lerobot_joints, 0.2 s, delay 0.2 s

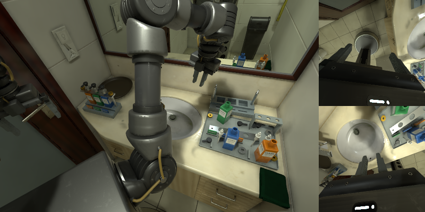R joints 153 16 93 103 57 50 -144, 282 -624 279, 11 9 -99, -96 -24 -13, 26. L joints 155 -3 -114 97 -49 61 -161, 387 -22 343, 0 0 -100, 0 -100 0, 110. Torso joints 612. Base. Camera -101 -212 690, 62 -33 -71, -54 -83 -9
{"right_j1.pos": 152.9, "right_j2.pos": 15.7, "right_j3.pos": 93.2, "right_j4.pos": 102.9, "right_j5.pos": 57.4, "right_j6.pos": 50.2, "right_j7.pos": -143.5, "right_grip.pos": 23, "left_j1.pos": 155.5, "left_j2.pos": -2.7, "left_j3.pos": -114.1, "left_j4.pos": 96.8, "left_j5.pos": -48.8, "left_j6.pos": 61.3, "left_j7.pos": -161.0, "left_grip.pos": 100, "t1.pos": 611.8, "forward.pos": 0.0, "left.pos": 0.0, "turn_left.pos": 0.0}

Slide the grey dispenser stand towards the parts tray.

{"right_j1.pos": 156.6, "right_j2.pos": 34.9, "right_j3.pos": 96.0, "right_j4.pos": 88.8, "right_j5.pos": 48.7, "right_j6.pos": 50.1, "right_j7.pos": -123.3, "right_grip.pos": 23, "left_j1.pos": 155.4, "left_j2.pos": -2.8, "left_j3.pos": -114.1, "left_j4.pos": 96.9, "left_j5.pos": -48.8, "left_j6.pos": 61.2, "left_j7.pos": -161.0, "left_grip.pos": 100, "t1.pos": 612.6, "forward.pos": 0.0, "left.pos": 0.0, "turn_left.pos": 0.0}
